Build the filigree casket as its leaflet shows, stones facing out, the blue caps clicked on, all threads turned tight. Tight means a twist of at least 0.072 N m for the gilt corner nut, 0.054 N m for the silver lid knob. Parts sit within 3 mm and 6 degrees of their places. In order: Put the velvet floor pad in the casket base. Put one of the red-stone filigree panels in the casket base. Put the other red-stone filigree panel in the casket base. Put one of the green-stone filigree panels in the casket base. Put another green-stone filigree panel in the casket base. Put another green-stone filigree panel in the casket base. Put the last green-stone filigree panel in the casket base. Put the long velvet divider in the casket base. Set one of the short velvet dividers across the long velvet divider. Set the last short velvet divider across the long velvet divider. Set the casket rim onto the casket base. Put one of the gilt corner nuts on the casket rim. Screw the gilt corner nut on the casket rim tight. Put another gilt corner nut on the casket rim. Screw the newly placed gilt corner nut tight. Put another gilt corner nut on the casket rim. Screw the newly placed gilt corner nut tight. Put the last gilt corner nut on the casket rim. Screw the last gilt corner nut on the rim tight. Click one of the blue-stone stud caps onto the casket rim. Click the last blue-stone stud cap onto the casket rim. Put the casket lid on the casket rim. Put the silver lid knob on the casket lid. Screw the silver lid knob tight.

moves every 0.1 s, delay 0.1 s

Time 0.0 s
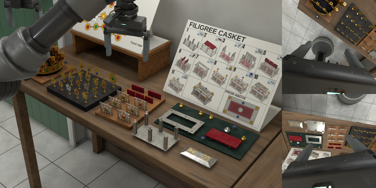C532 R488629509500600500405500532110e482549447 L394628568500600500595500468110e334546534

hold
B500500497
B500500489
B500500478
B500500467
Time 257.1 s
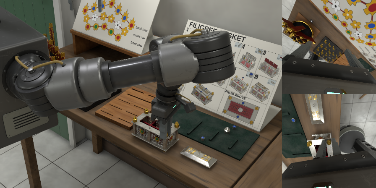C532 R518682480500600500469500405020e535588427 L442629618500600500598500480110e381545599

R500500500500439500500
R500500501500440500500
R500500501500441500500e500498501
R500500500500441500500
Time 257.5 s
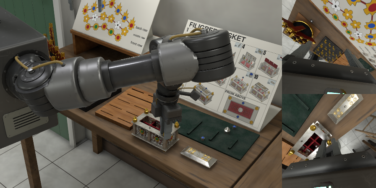C532 R518682480500600500564500423020e534587428 L442628618500600500598500480110e381545599

R500500499500440500500
R500500500501440500500e499497499
R500500500501440500500
R500500500500440500500
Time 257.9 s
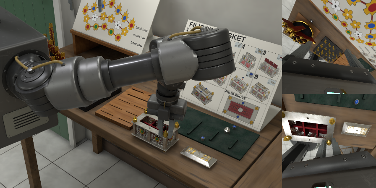C532 R518682480500600500599500490020e534586428 L442629618500600500598500480110e381545599

R500500499500440500500
R500500500500440500500e499497501
R500500500500440500500
R500500500500440500500
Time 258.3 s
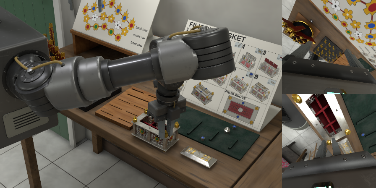C532 R518682480500600500571500571020e534585428 L442629618500600500598500480110e381545599

R500500500500440500500e500498500
R500500500500440500500
R500500500500444500480
R500500500500464500500
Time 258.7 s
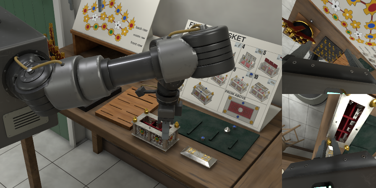C532 R518682480500600500485500599020e534585428 L442629618500600500598500480110e381545599

R500500500500487500500
hold
hold
hold
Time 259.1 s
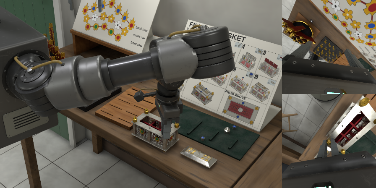C532 R518682480500600500480500598013e534585428 L442629618500600500598500480110e381545599

R499500500500525500500e499497502
R499500500500549500500
R499500500500559500500
R500500500500559500500e500501500
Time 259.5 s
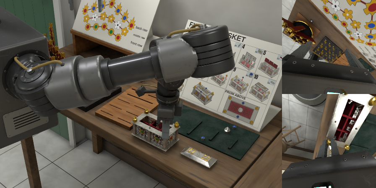C532 R518682480500600500547500588013e534585428 L443629618500600500598500480110e381545599

R500500500500559500500
R500500500500560500500
R500500500500560500500e500501501
R500500500500560500500
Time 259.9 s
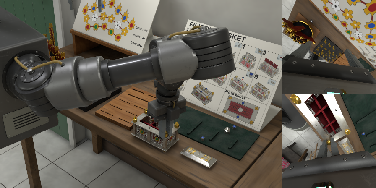C532 R518682480500600500598500520013e534586428 L442628618500600500598500480110e381545599

R500500500500560500500
R500500500500560500500e500501500
R500500500500559500500
R500500500500560500500
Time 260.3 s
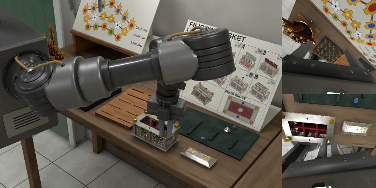C532 R518682480500600500577500437013e534586428 L442629618500600500598500480110e381545599

R500500500500560500500e500501500
R500500500500559500500
R500500500500560500500
R500500500500560500500e501502499
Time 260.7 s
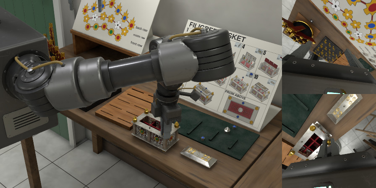C532 R518682480500600500511500401013e534587428 L442629618500600500598500480110e381545599

R500500500500560500500
R500500500500560500500e500500501
R500501500500560500500
R500501500500559500500
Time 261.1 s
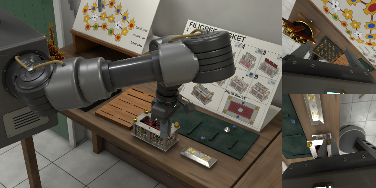C532 R518682480500600500423500437013e535588428 L442629618500600500598500480110e381545599

R500501500500559500500e500501500
R500501500500559500500
R500501500500560500500
R500501500500560500500e501501499
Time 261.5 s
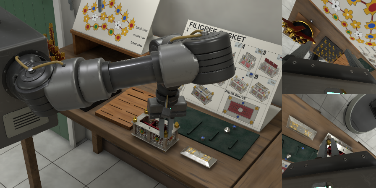C532 R518682480500600500402500519013e535589427 L442629618500600500598500480110e381545599

R500501500500560500500
R500501500500556500510
R500501500500538500507
R500501500500513500500
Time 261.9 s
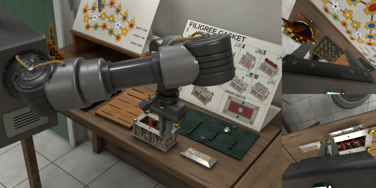C532 R518682480500600500433500574022e535589427 L442629618500600500598500480110e381545599

R500501500500482500500e499497502
R500501500500457500500
R500501500500445500500
R500501500500444500500e500498501
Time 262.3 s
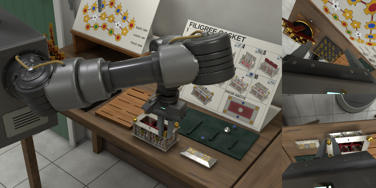C532 R518682480500600500403500524020e535589427 L442629618500600500598500480110e381545599

R500501500500444500500
R500501500500444500500
R500501501500445500500e500499500
R500501500500445500500
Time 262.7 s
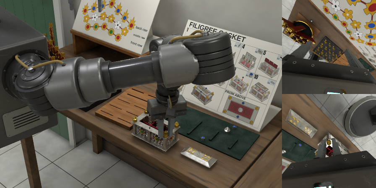C532 R518682480500600500411500454020e535588427 L442629618500600500598500480110e381545599

R501501500500444500500
R500501500500444500500e499498502
R500501501500444500500
R500501501500444500500
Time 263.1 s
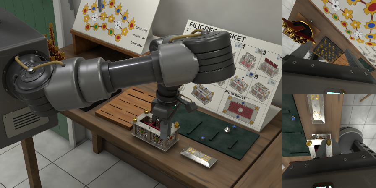C532 R518682480500600500474500403020e534587428 L442628618500600500598500480110e381545599

R500501500500444500500e500498500
R500501500500444500500
R500501500500444500500
R500501500500444500500e500499500
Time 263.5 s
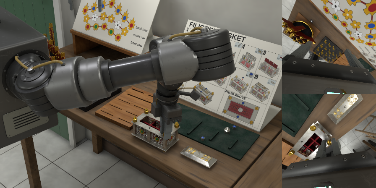C532 R518682480500600500553500415020e534587428 L442629618500600500598500480110e381545599

R500501500500444500500
R499501500500444500500
R500501499500444500500e499498501
R500501499500448500480
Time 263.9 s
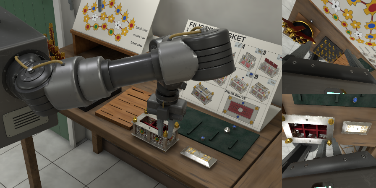C532 R518682480500600500600500492020e534586428 L442629618500600500598500480110e381545599

R500501499500467500500
R500501500500488500500
R501501499500498500500
hold
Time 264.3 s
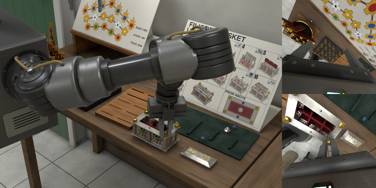C532 R518682480500600500599500512013e534586428 L442629618500600500598500480110e381545599

hold
R500501500500523500500
R500501500500546500500
R500501500500555500500e500500501
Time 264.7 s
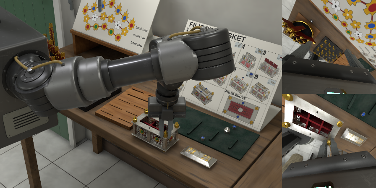C532 R518682480500600500598500481013e534587428 L442629618500600500598500480110e381545599

R500501500500554500500
R500501500500541500500
R500501500500527500500
R500501500500521500500
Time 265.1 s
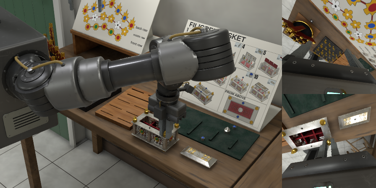C532 R518682480500600500570500429013e534587428 L442629618500600500598500480110e381545599

R500501500500520500500
R500501500500519500500
R499501500500521500500e500498501
R499501500500534500500
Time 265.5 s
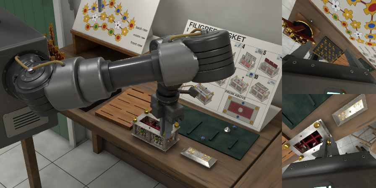C532 R518682480500600500542500409013e534587428 L442628618500600500598500480110e381545599

R499501500500545500500
R500501500500540500500
R500501501500528500500
R500500500500489500500
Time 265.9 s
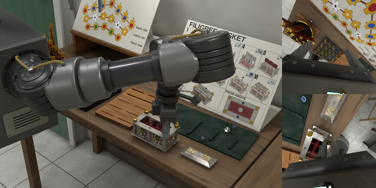C532 R518682480500600500497500400013e535588427 L442628618500600500598500480110e381545599

hold
hold
hold
hold
R500500500500523500500e500499500
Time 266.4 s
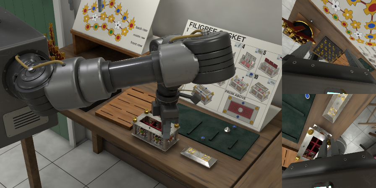C532 R518682480500600500514500401013e535588427 L442629618500600500598500480110e381545599

R500500500500546500500
R499500500500556500500e500499500
R499500501500555500500
R499500501500556500500
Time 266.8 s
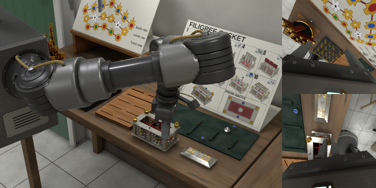C532 R518682480500600500444500417013e535588427 L442629618500600500598500480110e381545599

R500500501500556500500
R500500501500556500500e500500501
R500500501500557500500
R501500501500557500500
